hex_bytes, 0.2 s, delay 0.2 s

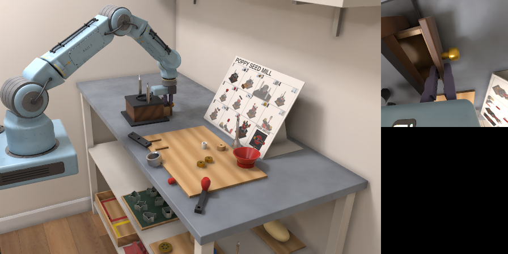R -81 590 1587, 0 100 1, 91 -1 42, 12. Camera 644, 1 40 92, 100 -2 0

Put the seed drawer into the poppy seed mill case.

7FF80080480A7FF800B11
